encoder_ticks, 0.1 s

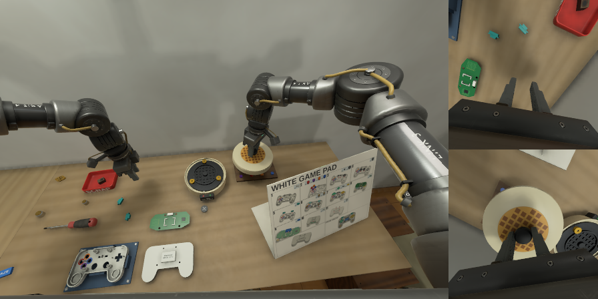R joints 95 10 -112 73 -72 9 103, 619 -146 151, 1 0 -100, -77 63 -1, 33. L joints 102 43 -127 101 -58 3 -106, 529 334 132, 0 0 -100, 96 29 0, 30. Torso joints 804. Base. Camera 156 -25 701, 65 0 -76, -1 -100 -2
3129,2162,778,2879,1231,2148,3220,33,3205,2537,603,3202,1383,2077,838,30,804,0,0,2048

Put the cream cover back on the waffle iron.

3124,2075,788,2856,1225,2152,3281,24,3205,2538,602,3203,1383,2076,838,30,804,0,0,2048
